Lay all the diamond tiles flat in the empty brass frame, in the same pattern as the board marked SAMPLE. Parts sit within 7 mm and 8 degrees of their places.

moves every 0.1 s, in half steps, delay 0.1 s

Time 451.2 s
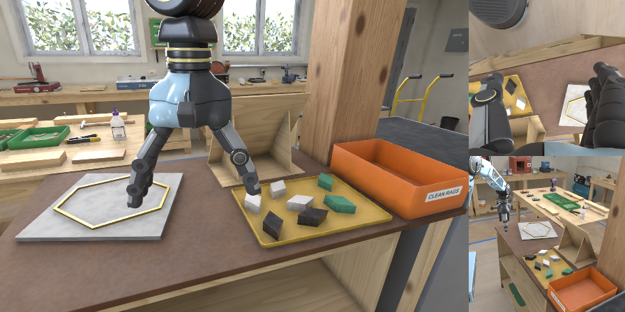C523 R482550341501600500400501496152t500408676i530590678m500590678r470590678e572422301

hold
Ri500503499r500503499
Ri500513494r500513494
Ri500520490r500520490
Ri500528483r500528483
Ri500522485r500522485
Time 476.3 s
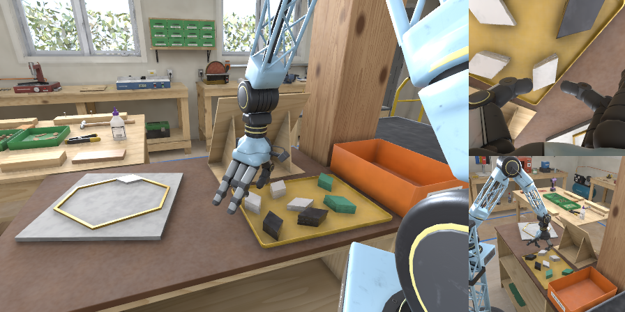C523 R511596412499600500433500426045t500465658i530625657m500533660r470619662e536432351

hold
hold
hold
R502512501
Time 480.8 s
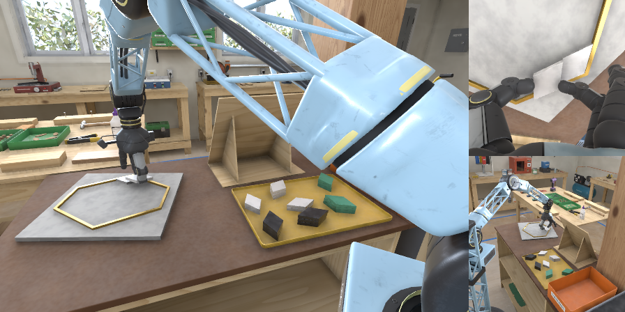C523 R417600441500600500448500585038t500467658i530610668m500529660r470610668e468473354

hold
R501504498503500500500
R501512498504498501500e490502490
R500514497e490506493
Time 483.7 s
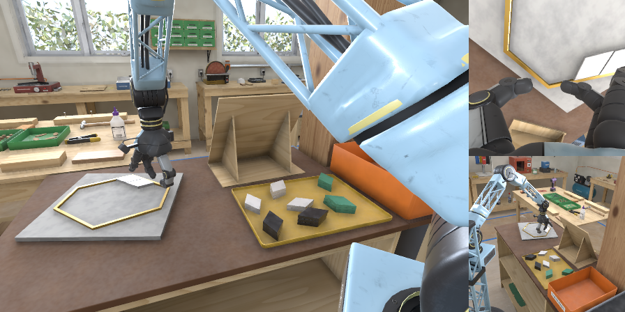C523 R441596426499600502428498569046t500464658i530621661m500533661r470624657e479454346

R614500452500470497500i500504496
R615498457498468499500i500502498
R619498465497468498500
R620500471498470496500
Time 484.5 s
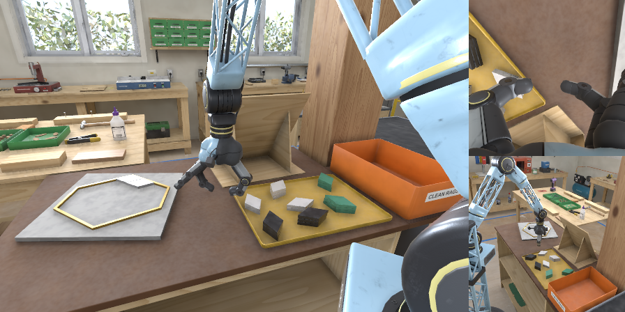C523 R492596411499600502404499528046t500464658i530625657m500533661r470625657e511434344

R621498511500470497500
R622500519500468497500
R621500528498468499500
R619500534498470499500
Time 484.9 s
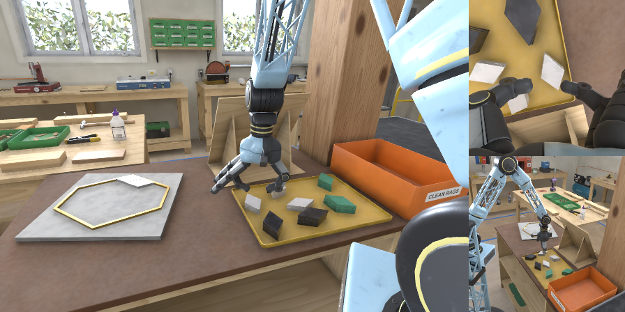C523 R518596413499600501400499503046t500464658i530625657m500533661r470625657e527431348

R616498542500470497500
R612500546501470498500
R609500554500470500500
R608500558500470500500
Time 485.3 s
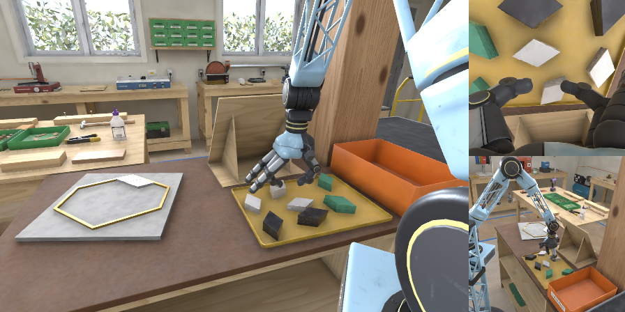C523 R540596421500600501402500482046t500464658i530625657m500533661r470625657e543432353

R605500563501470498500
R601500565501470498500
R589500564501472498500e550528534
R577500558500476500500e541528529
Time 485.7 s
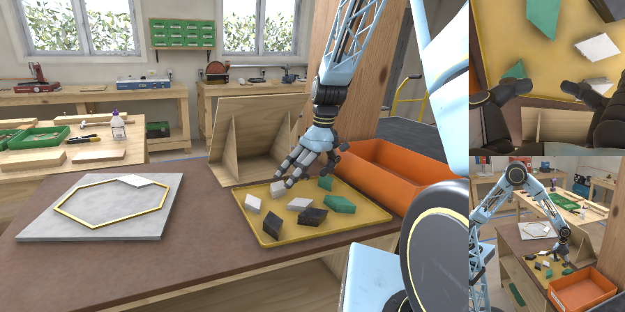C523 R566596436499600500410499457046t500464658i530625657m500533661r470625657e559438360

R554498544501482498500e532522521
R538500530501488498500e522516514
R518500516
hold
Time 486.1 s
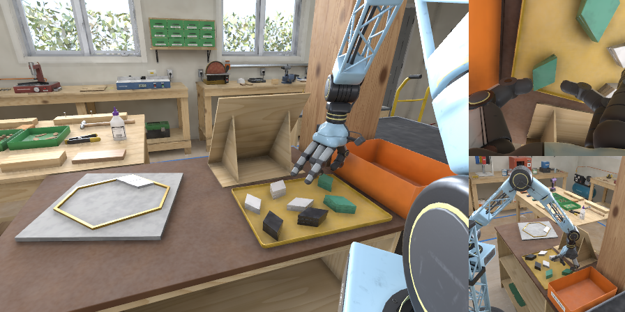C523 R577596444500600499416499446046t500464658i530625657m500533661r470625657e566443365

hold
hold
hold
hold
R497498500
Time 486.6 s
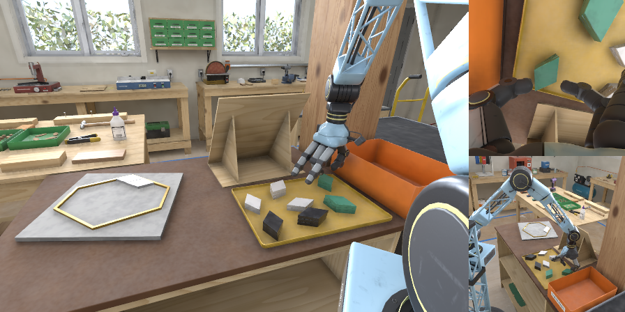C523 R577596445500600500416500446046t500464658i530625657m500533661r470625657e566443366

hold
hold
hold
R500512500500498500500
R503524500500496500500
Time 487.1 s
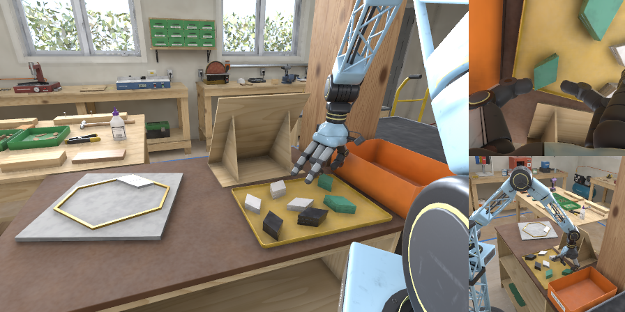C523 R577596445500600500416500446046t500464658i530625657m500533661r470625657e566443366

R503530500
R503526500500498500500m500498499
R500518500t500503500m500494499
R500510500
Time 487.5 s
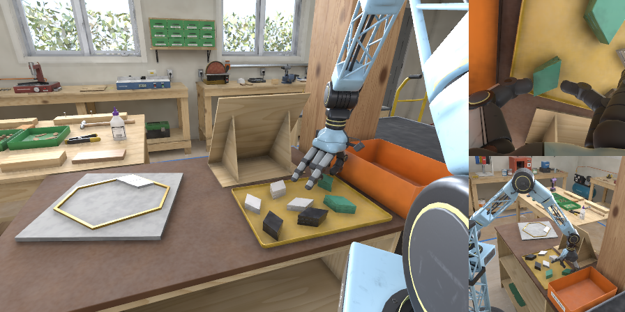C523 R577601445500600500417500445046t500464658i530625657m500533661r470625657e567446369

R500504500t500503500m500495500
Rt500505500
Rt500502500i500499501r500499501
Rt500502499i500495505m500497498r500495505
Ri500493506r500493506
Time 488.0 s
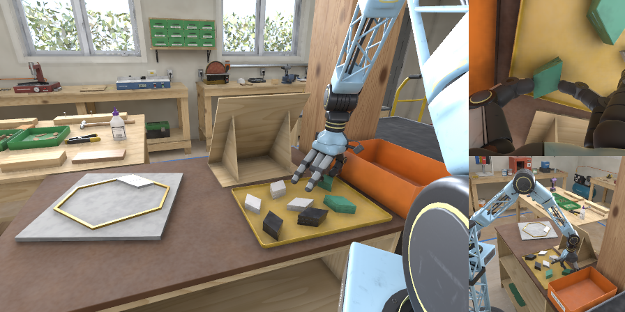C523 R577603445500600500417500445038t500467658i530625657m500529661r470624657e567447369

Ri500493506r500493506
Ri500495504m500497499
R500494500i500496503r500495503
R500488500
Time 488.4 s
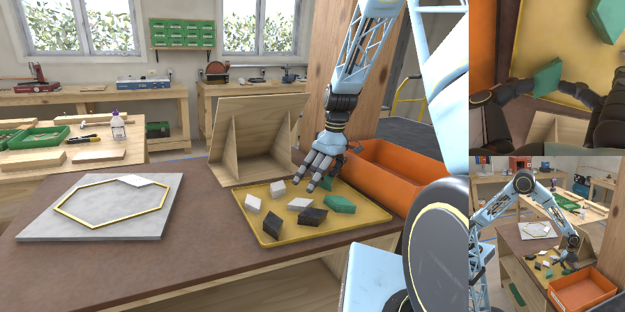C523 R577603445500600500417500444038t500467658i530617663m500529660r470617663e567447369

R500480500i500497502m500496499r500496503
R497476498i500497502r500497502
R484472498500498500500
R466472495i500497502
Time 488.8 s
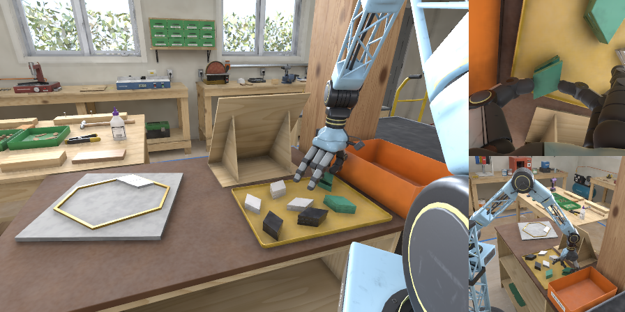C523 R577599445500600500417500444038t500467658i530614666m500529660r470613666e567445367

R440478491500496500500
R418486487500492500500
R397494482498490499500
R382498479500490500500
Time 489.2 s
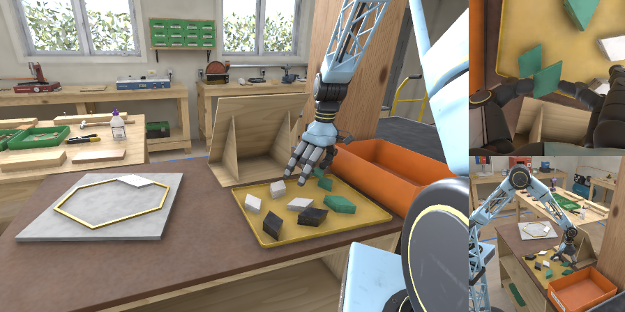C523 R568595444500600500418500442038t500467658i530611667m500528660r470611667e561441364

R373500470500488500500
R375498464500488500500
R380500458499488502500
R384498453499488502500
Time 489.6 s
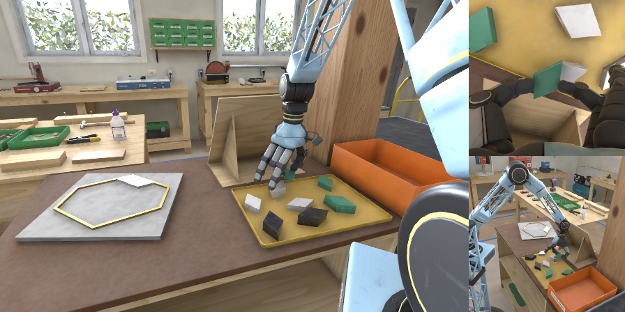C523 R542594439500600500424500435038t500467658i530611667m500528660r470611667e549438362

R384498448500488500500
R384500446500488500500
R385500444499490502500
R388500444499490502500
